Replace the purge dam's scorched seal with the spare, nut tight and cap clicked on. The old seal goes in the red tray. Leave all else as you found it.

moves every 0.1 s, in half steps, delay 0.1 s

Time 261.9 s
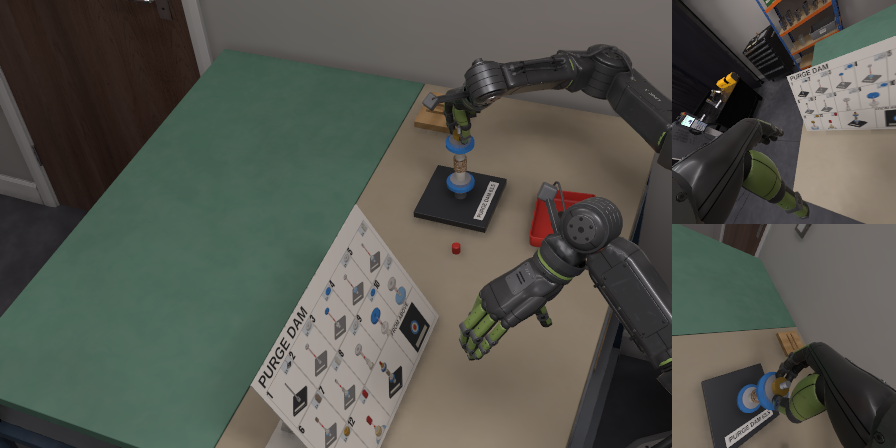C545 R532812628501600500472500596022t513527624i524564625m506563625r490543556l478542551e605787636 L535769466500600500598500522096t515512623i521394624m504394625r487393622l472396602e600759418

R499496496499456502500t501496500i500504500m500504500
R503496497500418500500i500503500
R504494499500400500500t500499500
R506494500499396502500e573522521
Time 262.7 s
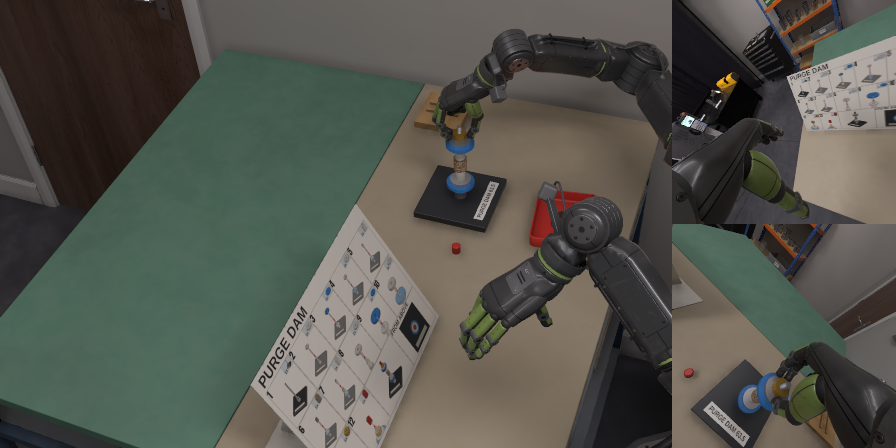C545 R532812628501600501400501500029t514524624i524568625m506569625r490540560l479540554e625792643 L535769466500600500598500522096t515512623i521394624m504394625r487393622l472396602e600759419

R503496499499396502500t501500501r500500503
R503498499499396502500i500501501r500500502l500500502
R503498499499396502500t501500500r500500502
R503498499499396502500r500500502
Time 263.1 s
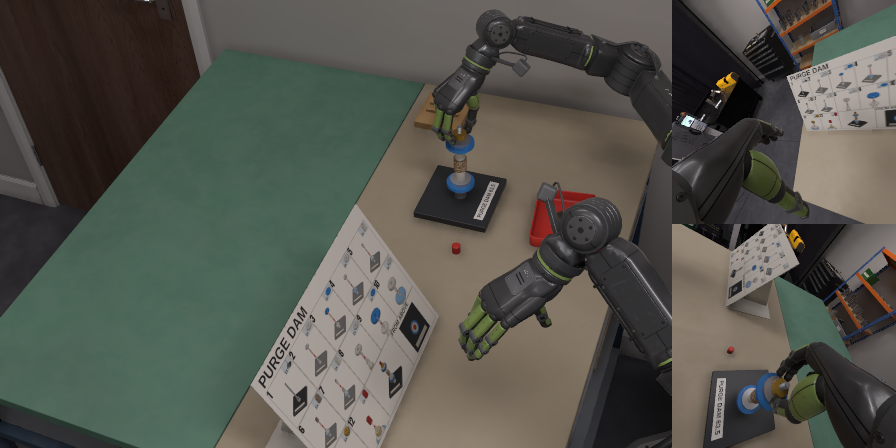C545 R532812628500600500428500430030t515524625i524569626m507569625r490540563l478540557e617790641 L535769466500600500598500522096t515512623i521394624m504394625r487393622l472396602e600759419

R501498498499396502500r500500502l501500502
R501498496500402500500r500500502e408470459
R504498495500440500500
R505494497500478500500
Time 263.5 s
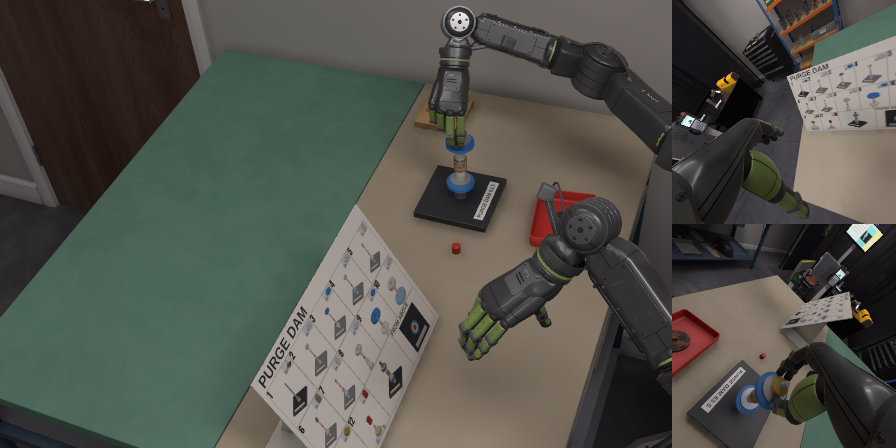C545 R532812627500600499485499401030t515524624i524569626m507569625r490540566l479539559e601785634 L535769466500600500598500522096t515512623i521394624m504394625r487393622l472396602e600759418

hold
R504496499502500501500
hold
hold
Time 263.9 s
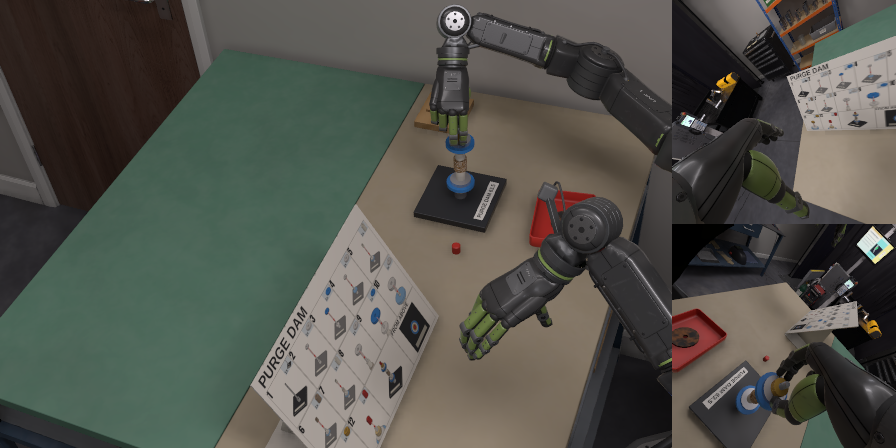C545 R532812628500600500486499401030t515524624i524569626m507569625r490540566l479540559e601785634 L535769466500600500598500522096t515512623i521394624m504394625r487393622l472396602e600759418

Rt500504500i500493499m500495500
R501500496
R503498497500502500500t500504500i500494500m500495500
Rt500499500i500496500m500495500
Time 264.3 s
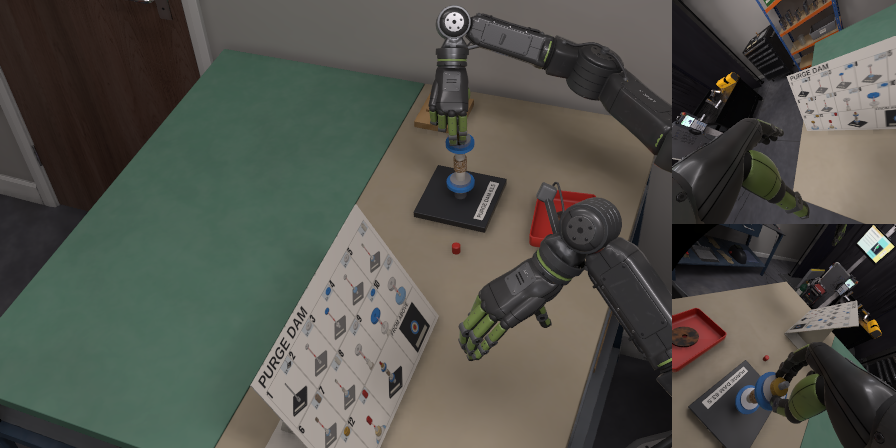C545 R532812628500600500486500401023t515525624i524563625m507564625r490540566l479540559e601785634 L535769466500600500598500522096t515512623i521394624m504394625r487393622l472396602e600759418

Ri500501500m500495500
R503498499500508500500m500495500
R503498499502544501500t500503500i500498500m500499500
R504498499503580499500t501510498i499494499m499497498r500500499l500500499
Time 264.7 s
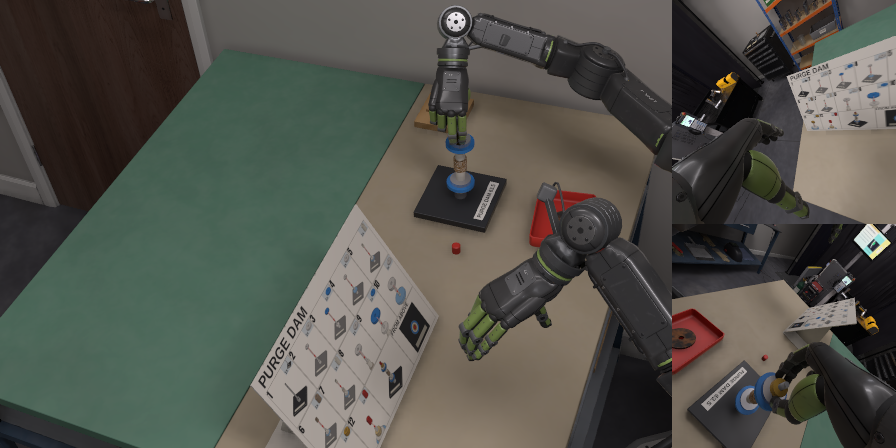C545 R532812627500600500472500404023t515524624i524564626m507560626r490540566l479540559e604786636 L535769466500600500598500522096t515512623i521394624m504394625r487393622l472396602e600759418

R506496500500598500500t501516496i499491498m499495497r500500497l500500497
R504496499497602501500t503519495i499491497m499491496
R505496497499602502500t504520494i498490496m500490495r500500497l501500497
R503494497500602500500t505520494i498489496r500500497
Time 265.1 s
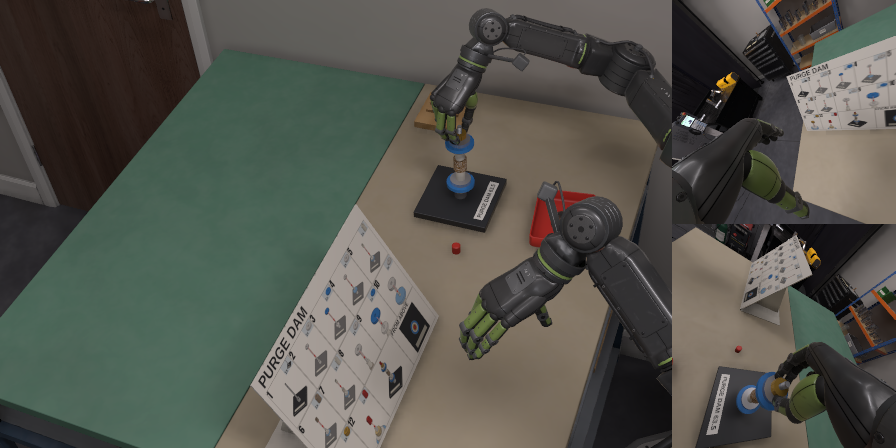C545 R532812628500600501410501456018t512528624i524562625m506560625r490540562l479540556e621791642 L535769466500600500598500522096t515512623i521394624m504394625r487393622l472396602e600759418

R504494495500604500500t506519494l501501498e532512506
R504494495500602500500r500500497l500500498
R504494493500602500500l500500498
R502494492499594502500r500501497l500500498
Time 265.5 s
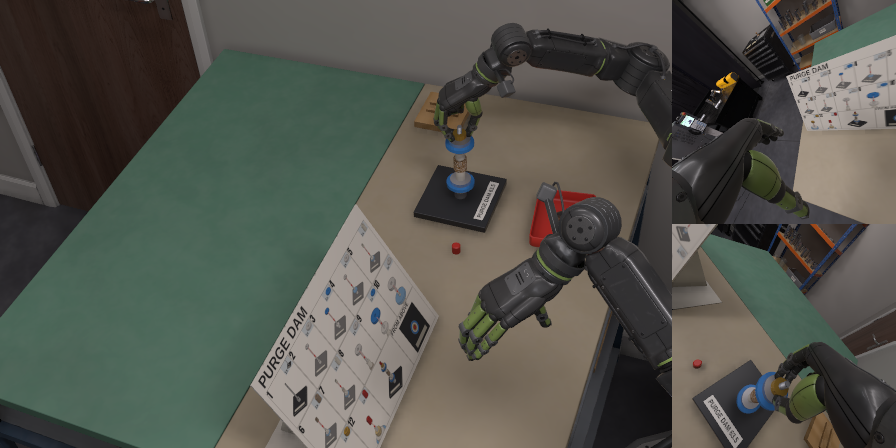C545 R532812628501600500402501521018t512528624i524562625m506560625r490540559l479540553e624792643 L535769466500600500598500522096t515512623i521394624m504394625r487393622l472396602e600759419

R502494492501560503500
R500494492502522501500
R500494492500504500500t507519494i497488496r500501499l500501499
hold
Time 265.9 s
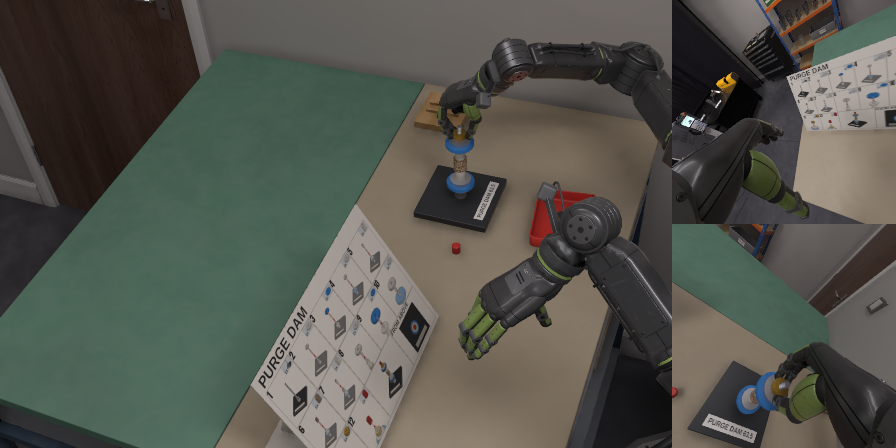C545 R532812628500600500412500547018t512528624i524562625m506560625r490541557l479540552e622791642 L535769466500600500598500522096t515512623i521394624m504394625r487393622l472396602e600759419

hold
R500494492500544500500t508519494r499501499l500501499
R500494492500582500500
R500494492500564500500
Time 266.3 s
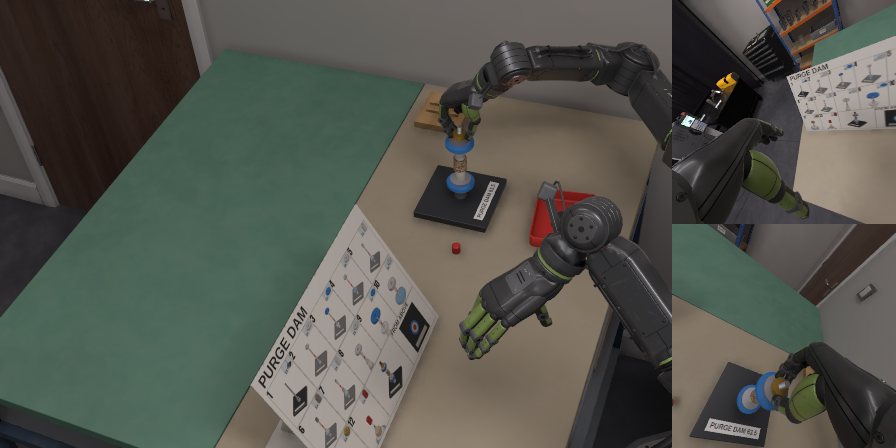C545 R532812628500600500429500571018t514528624i523562625m506560625r490542556l478542551e616791641 L535769466500600500598500522096t515512623i521394624m504394625r487393622l472396602e600759419

R499494491
hold
hold
R499494491500518500500
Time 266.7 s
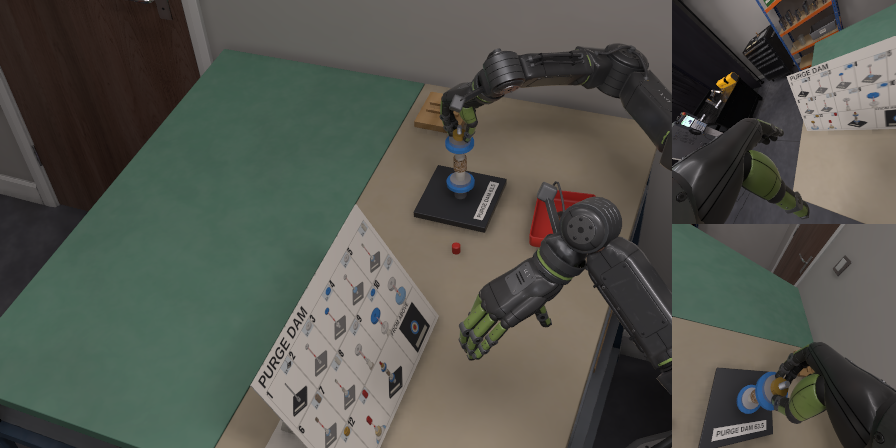C545 R533812628500600500439500579018t514528624i523562625m506560625r490542556l478542551e614790640 L535769466500600500598500522096t515512623i521394624m504394625r487393622l472396602e600759419

R499496491500538500500
R499496491500546500500
R497496491500546500500
R497496491498540499500e467484485 Le499498504
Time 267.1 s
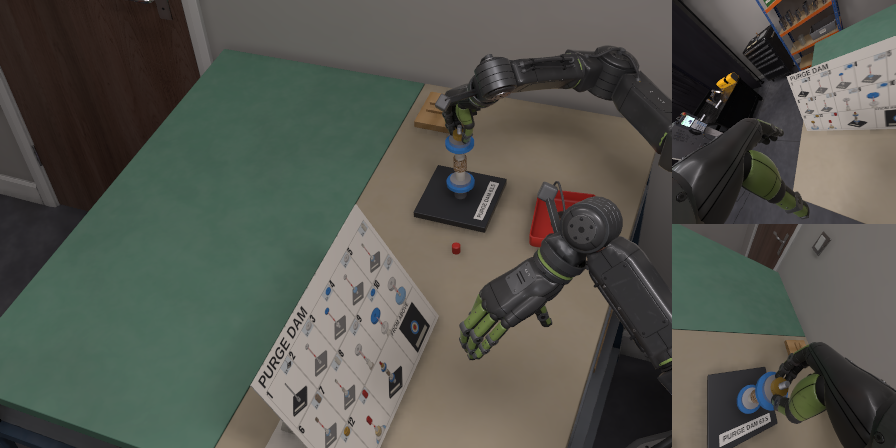C545 R533812628500600500464500593018t514528624i523562625m506560625r490542556l478542551e607789637 L535769466500600500598500522096t515512623i521394624m504394625r487393622l472396602e600759419

R497496491498522499500e482480490
Re490494497
hold
hold
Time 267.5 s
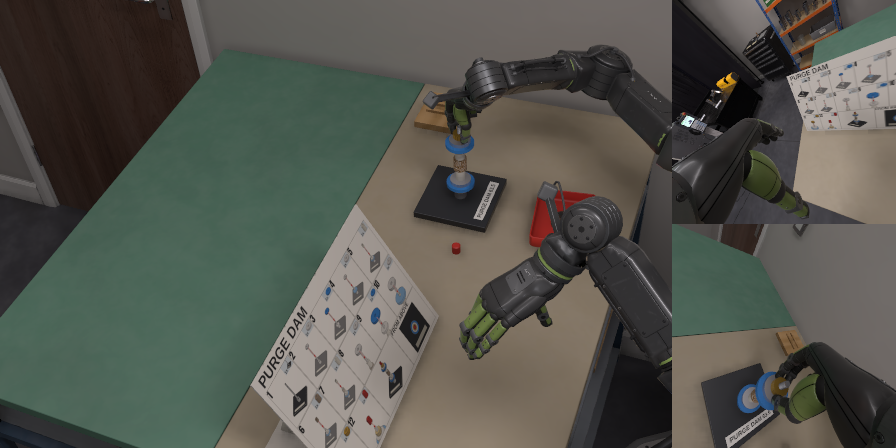C545 R533812628500600500474500597018t514528624i523562625m506560625r490542556l478542551e605788636 L535769466500600500598500522096t515512623i521394624m504394625r487393622l472396602e600759419

hold
R496496492500498500500t504512497i499492498m500494498r500501500
Rt501502500i500499500m500499500r500501500
Rt500498500i500502500m500502500r500499500
R496496492500490500500t500496500i500504500m500503500r500499500
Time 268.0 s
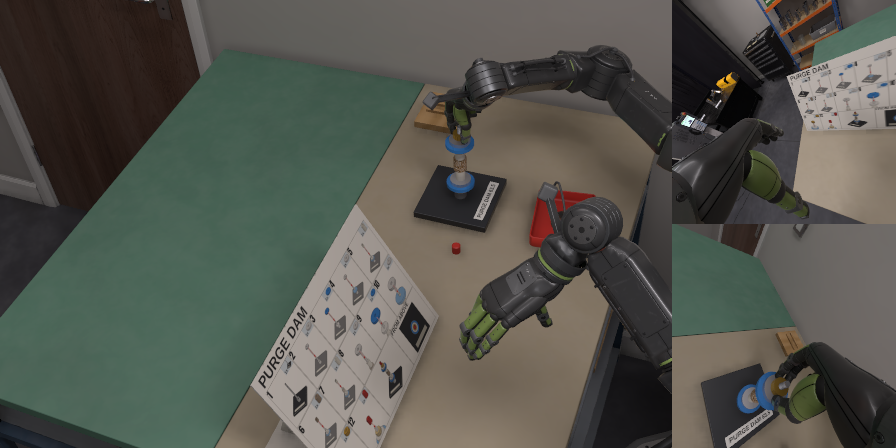C545 R533812628500600500473500596021t513527624i523564626m506562626r490542556l478542551e605788636 L535769466500600500598500522096t515512623i521394624m504394625r487393622l472396602e600759418

R498498493500454500500t501495500i500506500m500507500r500499501l500499501
R501498496500416500500t501498500i500505500m500506499r500498503
R505496497500398500500t501500500m500505499r500499506l501498505
R506496500499396502500r500499504l501499504
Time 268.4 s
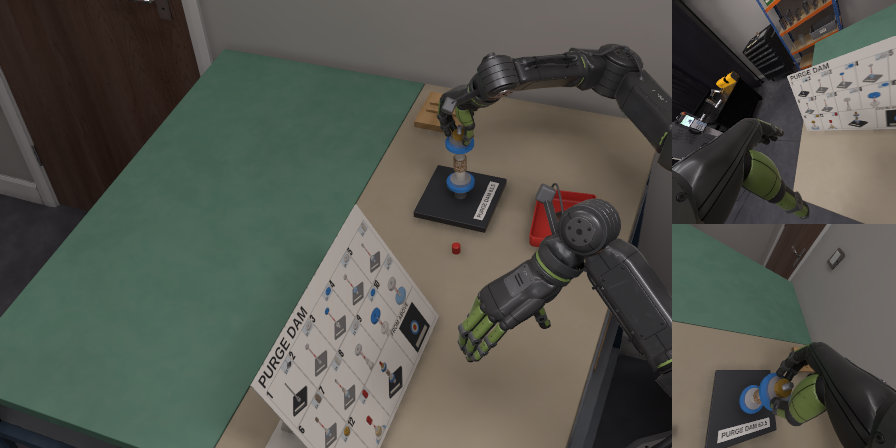C545 R532812627501600501429500571031t514523624i523569626m506570625r490540559l478540553e615790640 L535769466500600500598500522096t515512623i521394624m504394625r487393622l472396602e600759418

R504496499499396502500m501500500r500500503l501499506e562518515
R502496501499396502500r500500502
R501496498497396501500m500499501r500500502l500499503
R501494498499402502500r500500502
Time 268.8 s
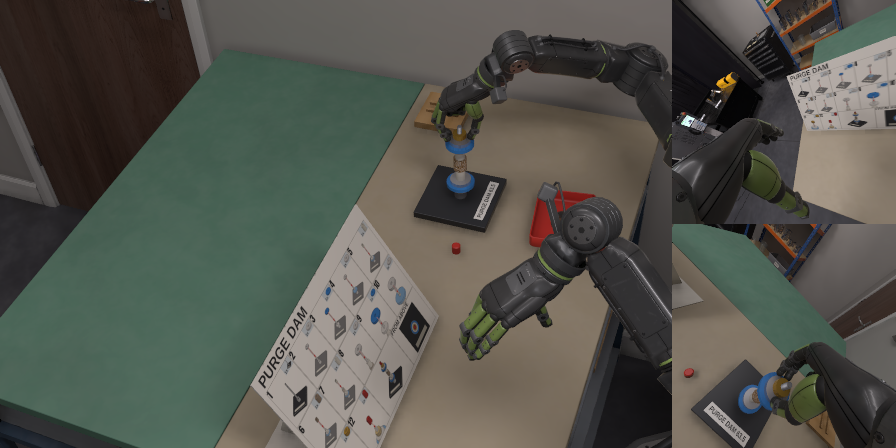C545 R532812627501600500400501500031t515524624i523570626m507570625r490540563l479539559e625793643 L535769466500600500598500522096t515512623i521394624m504394625r487393622l472396602e600759419

R502496501499438502500r500500502l500500501
Rr500500502
hold
R503496497499500502500
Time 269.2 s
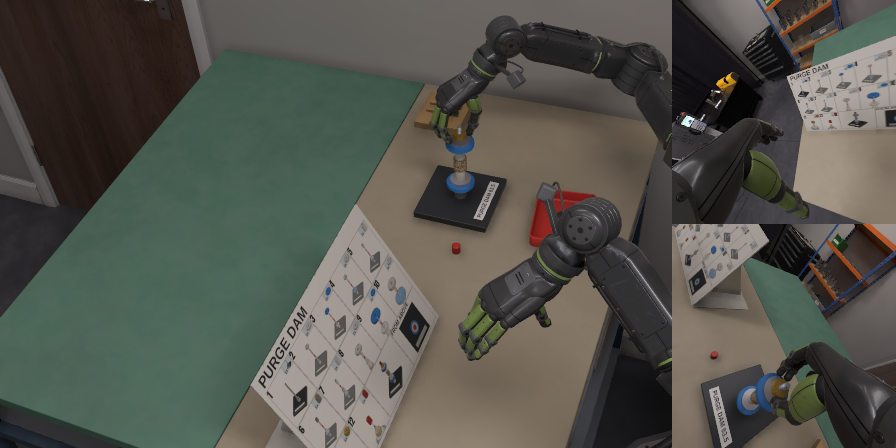C545 R532812627500600500404500473031t515524624i523570626m506570626r490540566l478539560e624792643 L535769466500600500598500522096t515512623i521394624m504394625r487393622l472396602e600759419

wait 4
R504496499
hold
hold
hold
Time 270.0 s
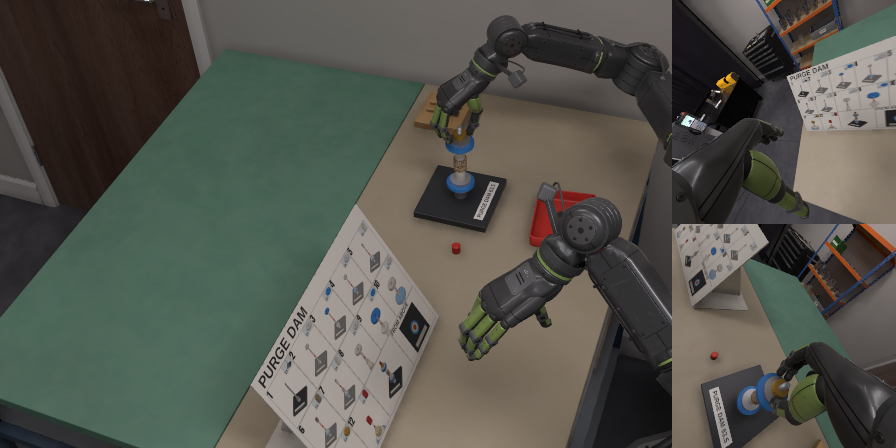C545 R532812628500600500404499473031t515524624i523570626m506569626r490540566l478539560e625792643 L535769466500600500598500522096t515512623i521394624m504394625r487393622l472396602e600759419

R503498499t500504501i500494500m500494500
R502498501501502498500
Rt500504500i500494499m500494499
Rt500500499i500494500m500494500
Ri500494500m500495500
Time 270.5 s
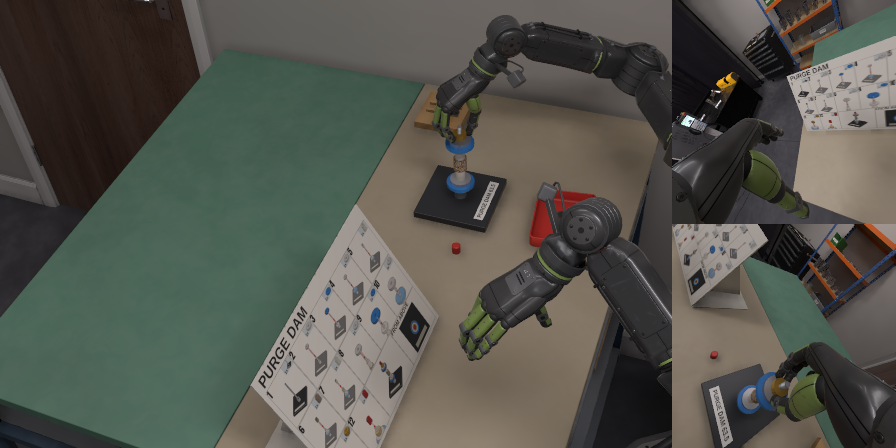C545 R532812628500600500403500474022t515525624i524563626m506562626r490540566l478539560e624792643 L535769466500600500598500522096t515512623i521394624m504394625r487393622l472396602e600759419

R503496499499508502500t500505499i500499499m500499499
R504498499500534500500t501515497i499497498m500497497r500501498l501500498
R505498497500562500500t502523494i499494497m500494496r500500497
R503496497500576500500t503523493i498490497m499491496r500500497l501500497
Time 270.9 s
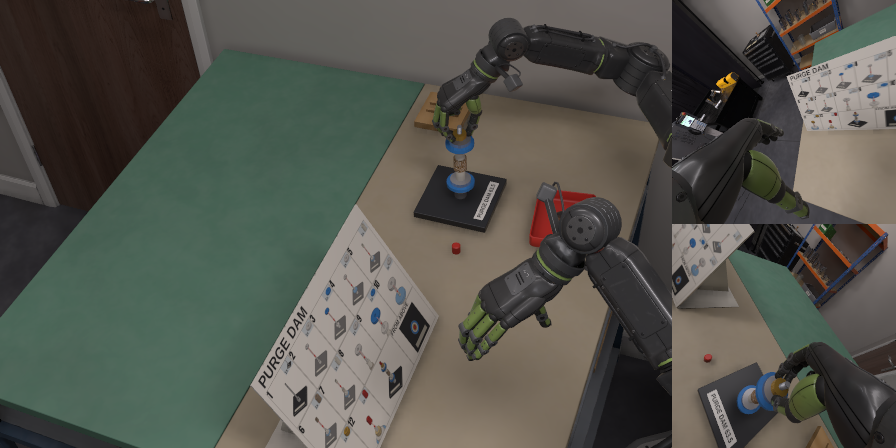C545 R532812628500600500400500506019t514529624i524563625m506563625r490540563l479539558e626792643 L535769466500600500598500522096t515512623i521394624m504394625r487393622l472396602e600759419

R501496498500574500500m499490496r500500497
R499496497502548501500i498489497m499489496r500500497l501500497
Rr500500497
R501496498500502500500t504521493r500500497l500500498
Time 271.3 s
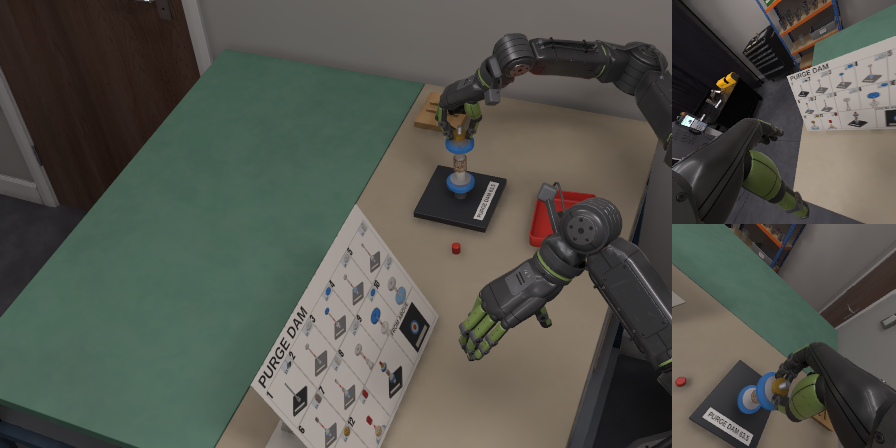C545 R532812628500600500406500534018t514528624i524562625m505561625r490540560l479539555e624792642 L535769466500600500598500522096t515512623i521394624m504394625r487393622l472396602e600759419

Rm500491496r500501497l500500498
R501496498500506500500
R501496496500546500500l500501498
R501498496500578500500
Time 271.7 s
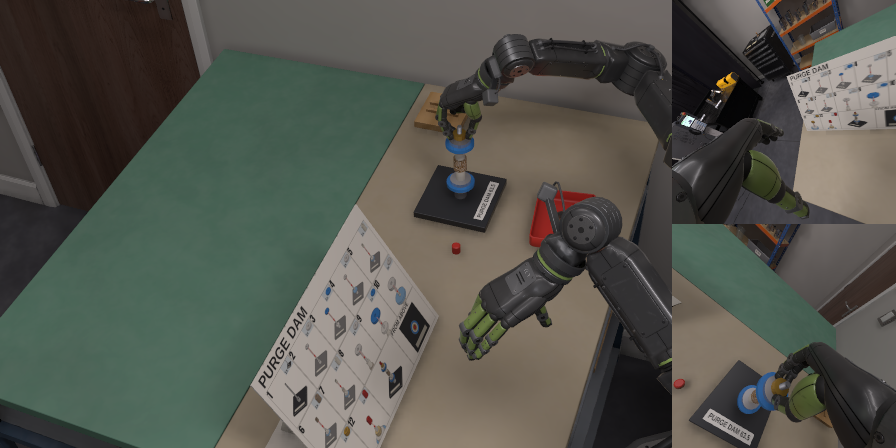C545 R532812628500600500415500553018t514529624i524562625m506562625r490541557l479540552e622791642 L535769466500600500598500522096t515512623i521394624m504394625r487393622l472396602e600759419

R501496498500560500500i498490496r499501499
R501496498500524500500
Rt506522494m500490496r500501499l500501499
hold
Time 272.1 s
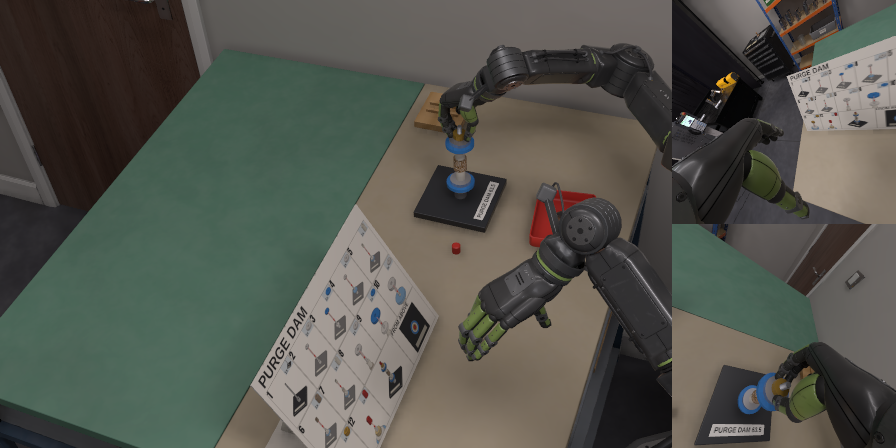C545 R532812628500600500427500568018t513528624i524561625m506562625r490542557l478541551e617791641 L535769466500600500598500522096t515512623i521394624m504394625r487393622l472396602e600759419

R503496499500504500500
R501496496500526500500t507522493r499501499l500501500
R501498496500544500500
R501498496500534500500
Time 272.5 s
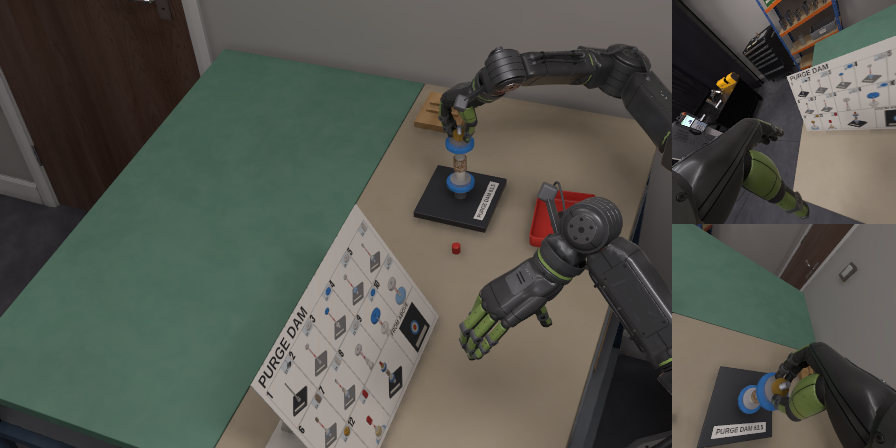C545 R532812628500600500439500580018t514528624i524562625m506562625r490542556l478542551e613791640 L535769466500600500598500522096t515512623i521394624m504394625r487393622l472396602e600759419

hold
hold
hold
R501498498500512500500
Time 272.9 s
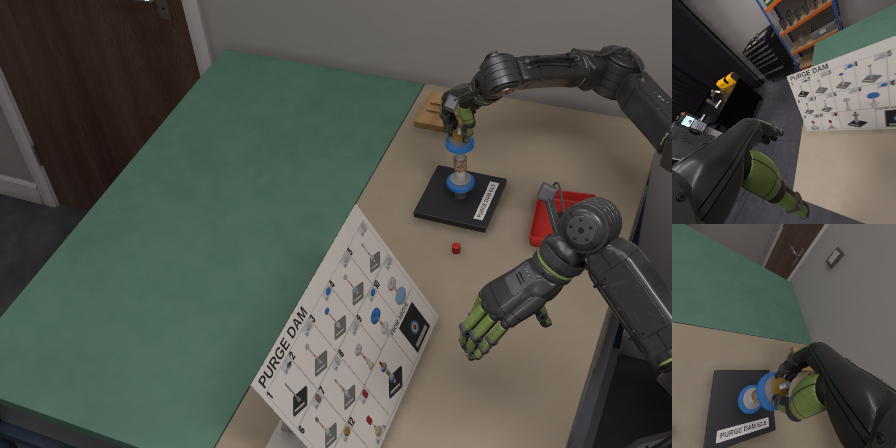C545 R532812628500600500445500583018t514529624i524562625m506562625r489543556l478542551e612790639 L535769466500600500598500522096t515512623i521394624m504394625r487393622l472396602e600759419

R501498496500524500500
R501498496500530500500
R501498496500530500500
R501498496501528498500e476492488
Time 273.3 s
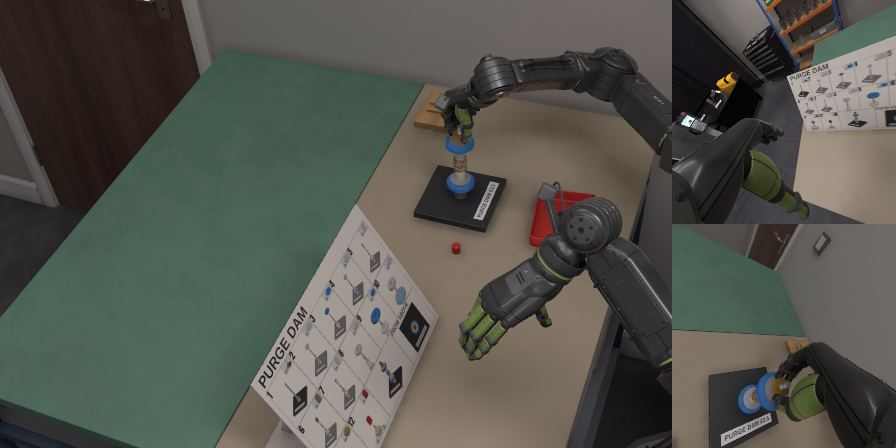C545 R532812628500600500461500592018t513529624i524562625m506562625r489543556l478542551e607790638 L535769466500600500598500522096t515512623i521394624m504394625r487393622l472396602e600759419

R499498496501528498500e480478490 Le499498502
R500500494500530500500e485464489
R501500496500524500500t510521493m500488495e492470493
R501498496498512499500
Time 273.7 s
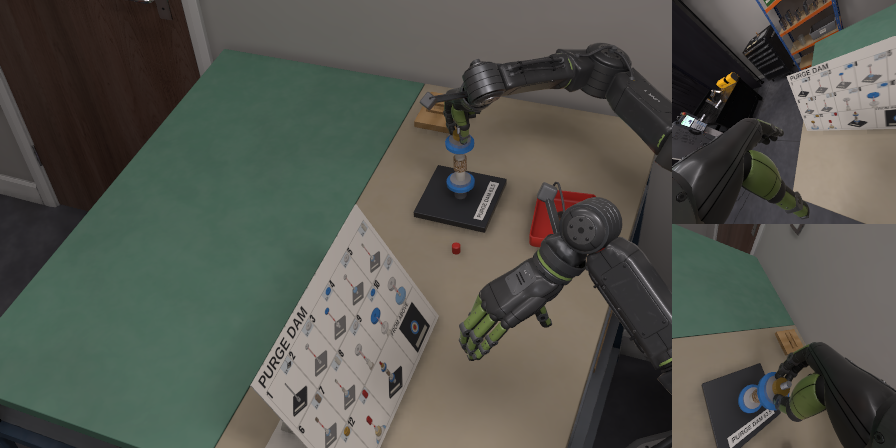C545 R532812628500600500481500598018t512529624i524562625m506563625r489543556l478542551e604785636 L535769466500600500598500522096t515512623i521394624m504394625r487393622l472396602e600759419

hold
R501500496500502500500
hold
hold
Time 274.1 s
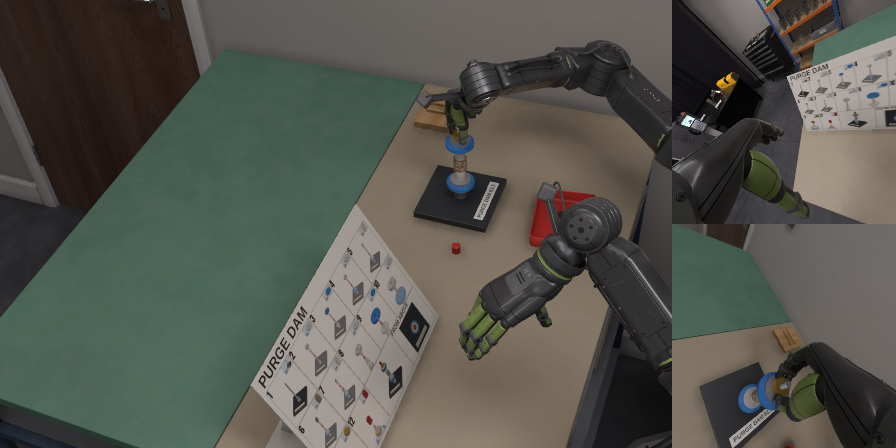C545 R532812628500600500482500598019t513529624i524562625m506564625r489543556l478542551e604784635 L535769466500600500598500522096t515512623i521394624m504394625r487393622l472396602e600759419

Rt506512497i499494498m499493497
Rt501501500i500499500m500499500
R501498496500498500500t500498500i500502500m500502500
R501498496500490500500t500496500i500504500m500504500
R501498496497456501500t501495500i500506500m500505500r500499502l500499501
R503498499497418501500t502497500m500505500r500499504l501498503
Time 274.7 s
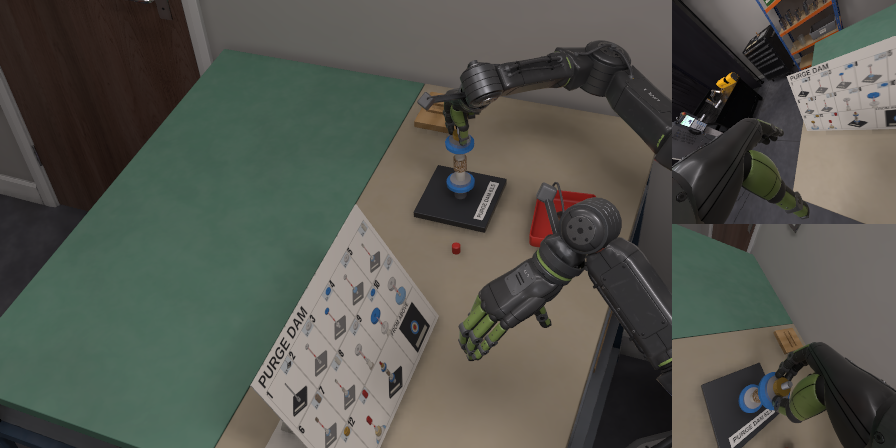C545 R532812627500600500460501592029t513524624i524568625m506568625r490542557l478541552e606785637 L535770466500600500598500522096t515512623i521394624m504394625r487393622l472396602e600759419

R506498502499400502500t502499500r500498507l501498506
R506498502501396503500i499501500m500503500l500500504
R504498499499394502500m500501500r500500502l500500502
R503496499499396502500m500499500r500500502l500500502e544528507
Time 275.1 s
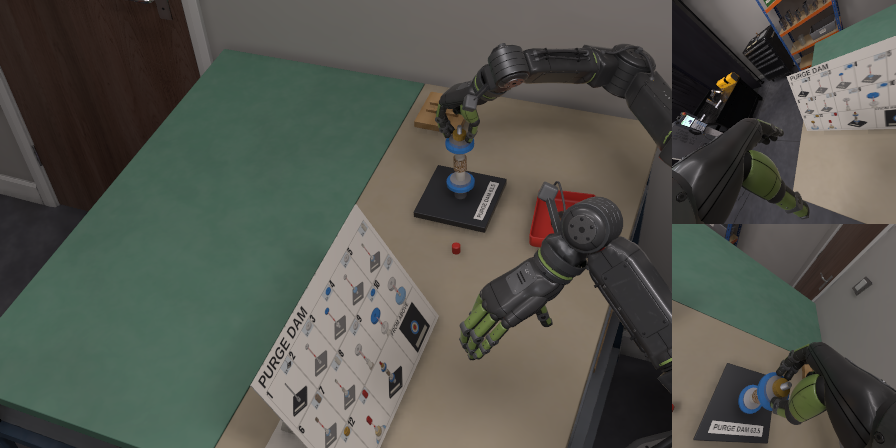C545 R532812628501600500407501537031t514524624i523569625m506571625r490541562l478540556e621793642 L535769466500600500598500522096t515512623i521394624m504394625r487393622l472396602e601759419

R501496498499396502500m500498500
R503496499499402502500r500500502
R503496499499438504500r500500502l501500501
hold
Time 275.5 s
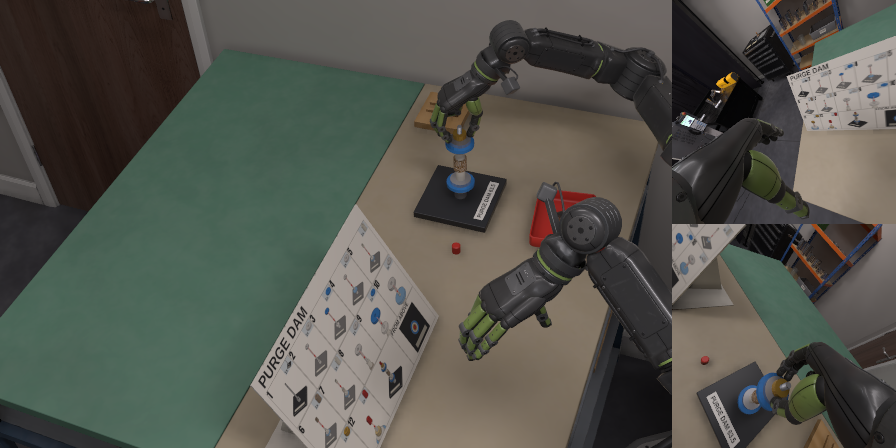C545 R532812628500600500402500482031t514524624i523569625m506569625r490540565l478540558e624795642 L535769466500600500598500522096t515512623i521394624m504394625r487393622l472396602e600759419

hold
R503498499500500500500l500499501
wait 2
Rt501505500i500496500m500495500
R504496499500502500500
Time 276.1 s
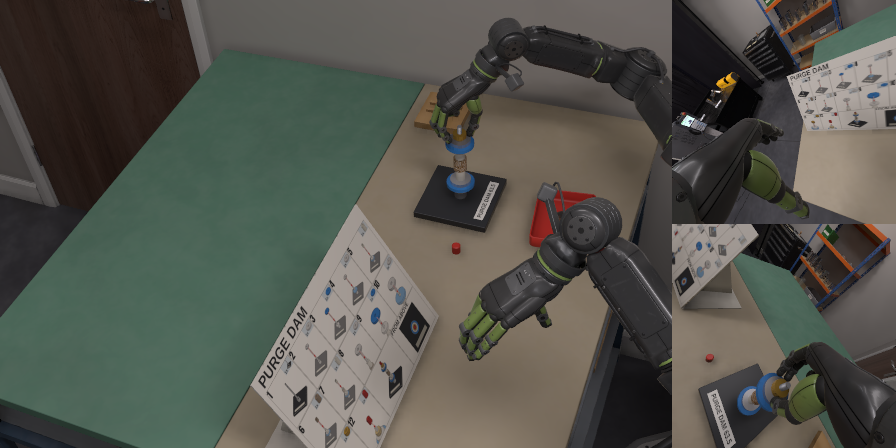C545 R532812628500600500402500482030t514524624i523569625m506569625r490540566l478539559e624795642 L535769466500600500598500522096t515512623i521394624m504394625r487393622l472396602e600759419

Rt501500500i500496500m500495500
R503496497500502500500t500499500i500495500m500495500
Rm500495500
R501498498500506500500i500495500m500499500
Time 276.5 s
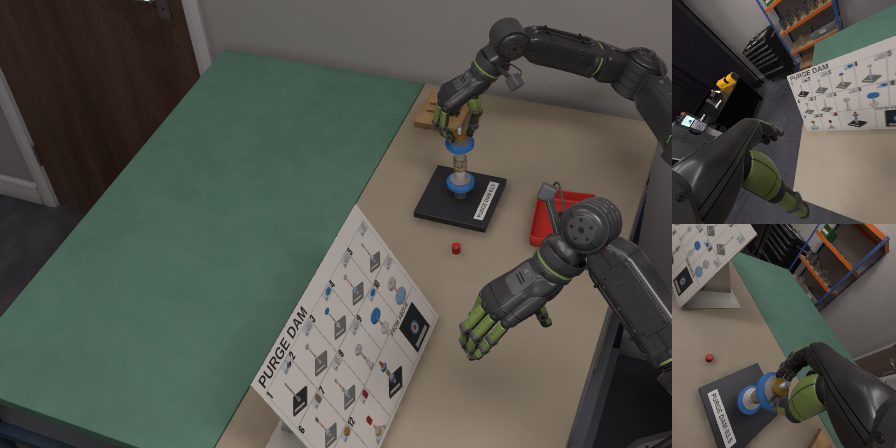C545 R532812628500600500401500483024t515525625i523563625m506563626r490540566l478539559e624795642 L535769466500600500598500522096t515512623i521394624m504394625r487393622l472396602e600759419

R503498499501534498500t500505499i500498499m500497498
R505498497501564498500t501514497i499496498m500494497r500500498l501500498
R505498497502576501500t502521494i499493497m499490496r500500497
R503496499502574501500t503521493i499491497m499489495l501501497
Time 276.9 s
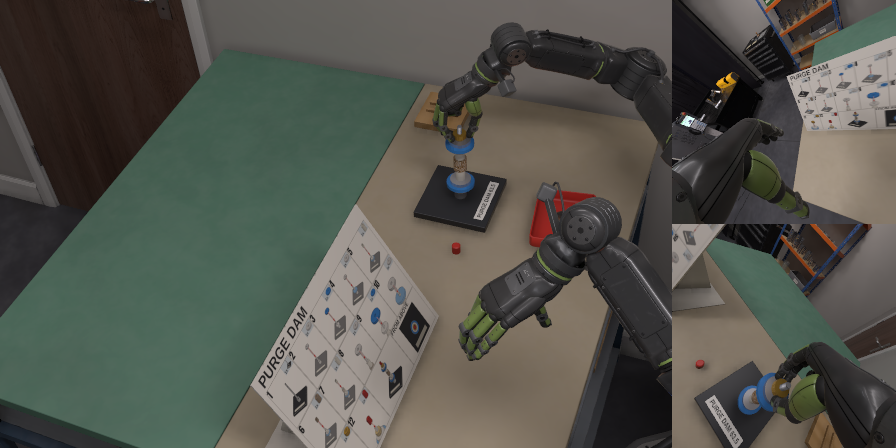C545 R532812628501600500401501514020t513527624i524561625m507562625r490540565l479539558e624795642 L535769466500600500598500522096t515512623i521394624m504394625r487393622l472396602e601759419

R503496499500548500500t505520494m499488495r500500497
Rt507519494i498491497r500500497l501501498
Rm499487495l500500498
Rt509520494r500500497l500500498
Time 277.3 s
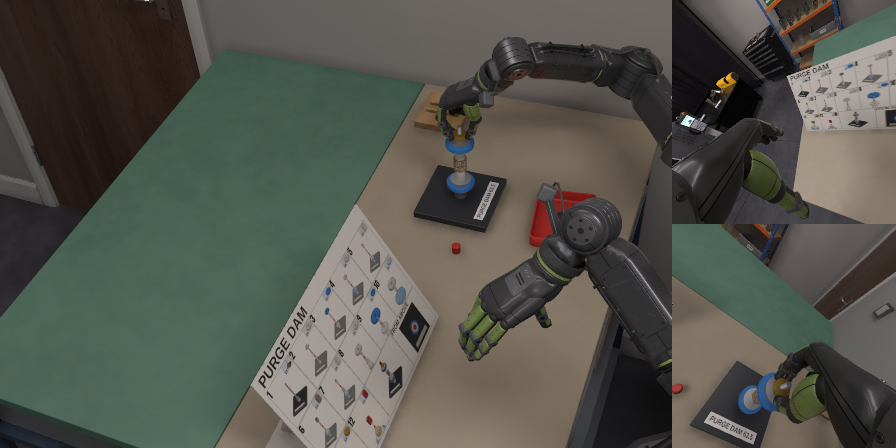C545 R532812628500600500409500541018t511528624i524560624m506562625r490540561l479540555e622794642 L535769466500600500598500522096t515512623i521394624m504394625r487393622l472396602e600759419

R503496499500506500500
R503496499500526500500r500501497l500501498
R503496499500544500500
R503496497500534500500
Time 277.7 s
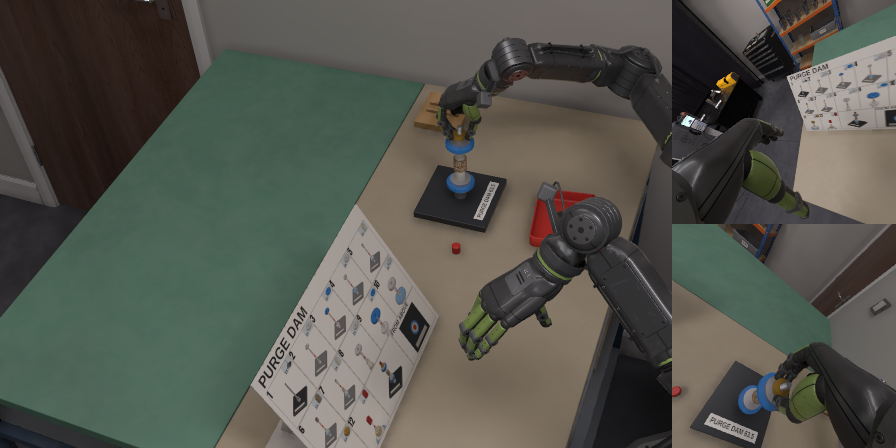C545 R532812628500600500415500552018t512528624i524560625m505562625r490541558l478541553e619793642 L535769466500600500598500522096t515512623i521394624m504394625r487393622l472396602e601759419

Rt509521494r500501498l500501498
hold
hold
Rr500502499
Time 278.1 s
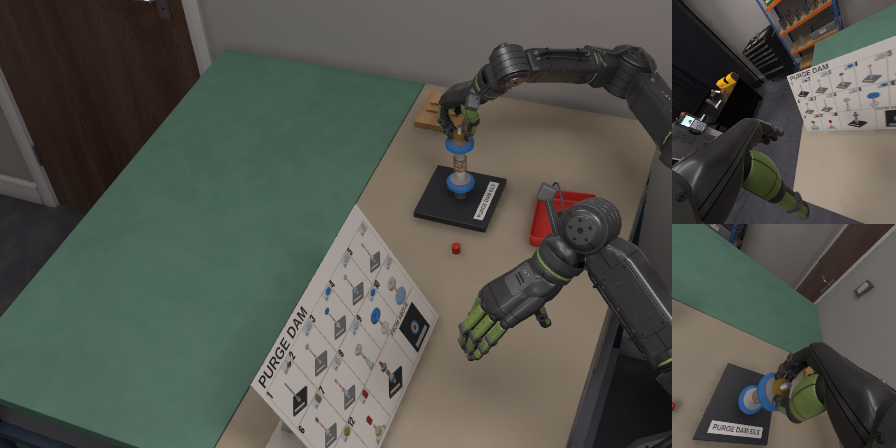C545 R532812628500600500420500560018t512528624i524560625m505562626r490542556l478542551e618792641 L535769466500600500598500522096t515512623i521394624m504394625r487393622l472396602e601759419

R503496499500510500500
R503498499500548500500
R503498497501580498500t510521493
R501498496501562498500
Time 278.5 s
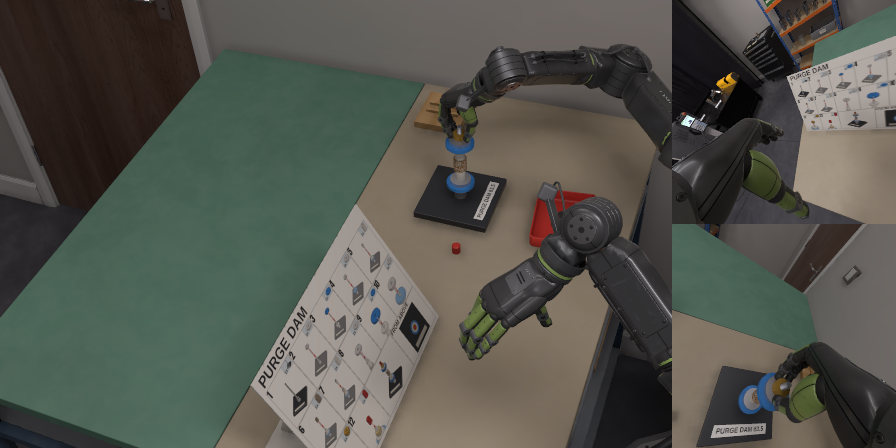C545 R532812628500600500442500582018t513528624i524560625m505562626r490543555l478542551e612790639 L535769466500600500598500522096t515512623i521394624m504394625r487393622l472396602e601759419

hold
Rt505519494m500486494
hold
Rt502514496i498494498m500490496
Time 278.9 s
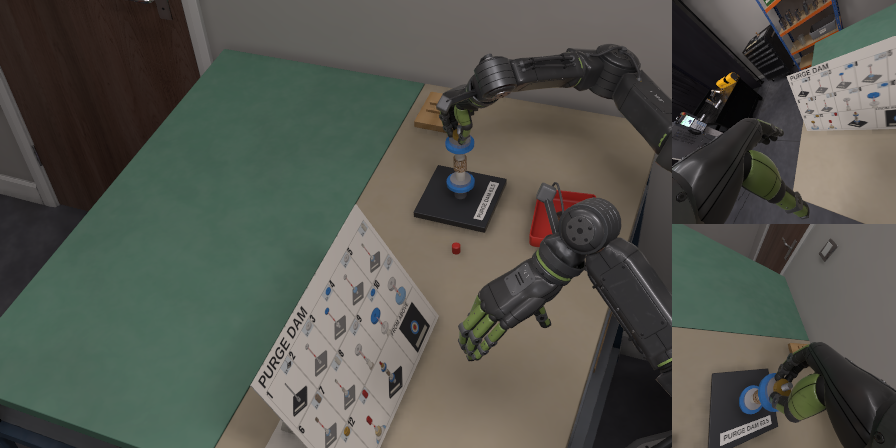C545 R532812628500600500451500587018t518529624i523560625m505563626r490543555l478542551e610789639 L535769466500600500598500522096t515512623i521394624m504394625r487393622l472396602e601759419

Rt500505499i499498500m500496499
R505496497t500499500i500501500m500501500
Rt500497500i500503500m500503500
R505498497500498500500t500495500i500504500m500504500
Rt499493500i500510500m500509499r500498504l501498504
R504498499500492500500t498496500i500511500m501509499r500499503l500499503
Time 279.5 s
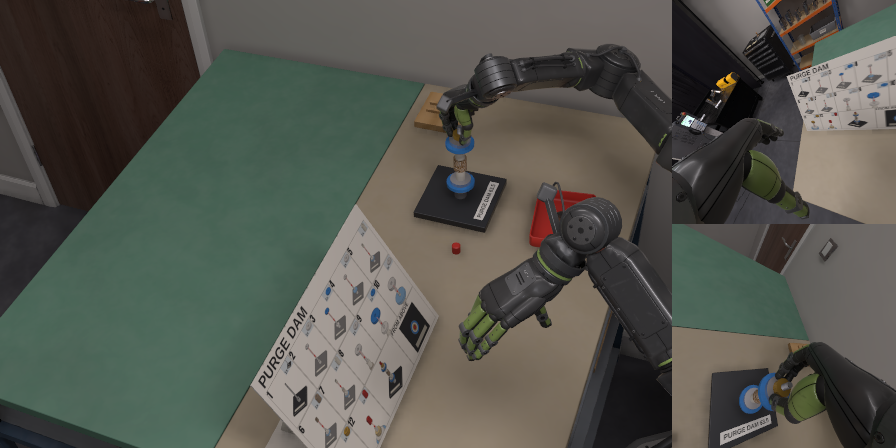C545 R532812628500600500450500587029t518524624i524566625m505569626r490543556l478541552e610789639 L535769466500600500598500522096t515512623i521394624m504394625r487393622l472396602e601759419

R503498499500454500500i500507500m501505499r500498506l501498506
R501496498499414502500i500502500m501500500l500499503
R504496499499396502500t499500500i500499500m500498500r500500502l500500503
R504496499499392502500r500500502l500500502
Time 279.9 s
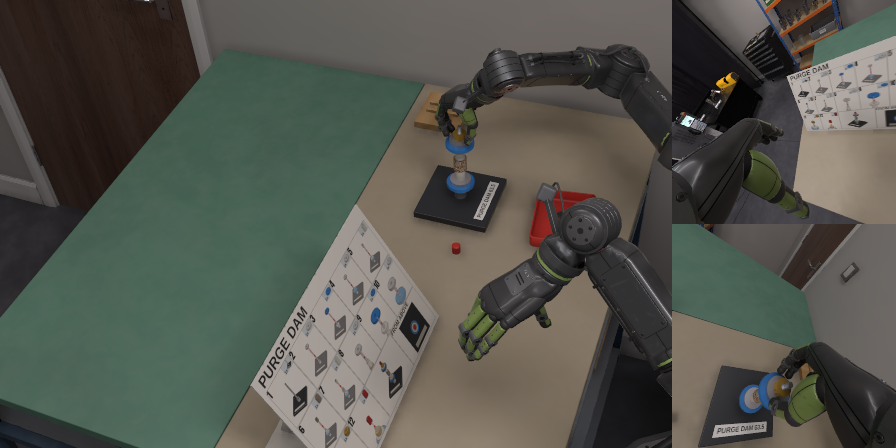C545 R532812627501600500419501559036t516522624i524573625m506573625r490541562l478539556e620793642 L535769466500600500598500522096t515512623i521394624m504394625r487393622l472396602e600759419

R503496499499392502500
R501496498499392502500r500500502l501500502
R500496500499390502500r500500502
R500494500499398504500
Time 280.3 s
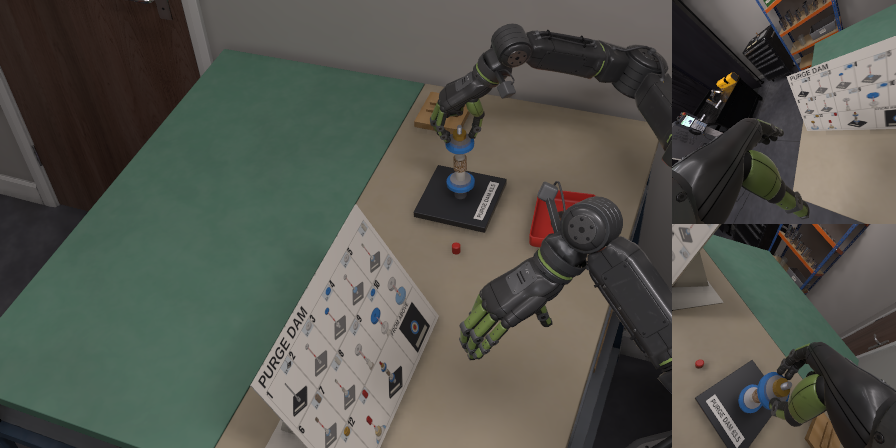C545 R532812627502600501404502472035t515522624i524572625m506572625r490541564l479539559e623793642 L535769466500600500598500522096t515512623i521394624m504394625r487393622l472396602e600759419

R501494498499436504500
Rr500499501
hold
hold
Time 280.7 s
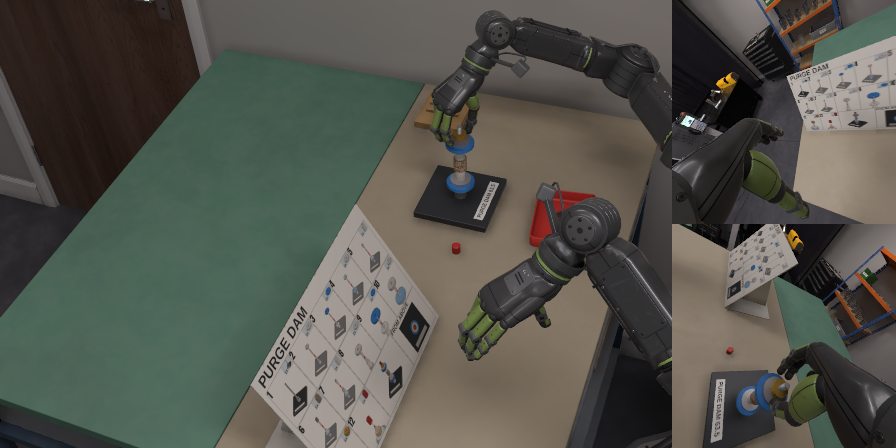C545 R532812627500600500416500446035t515522624i524572625m506572625r490540566l479540559e620792642 L535769466500600500598500522096t515512623i521394624m504394625r487393622l472396602e601759419

hold
R503498499
hold
hold
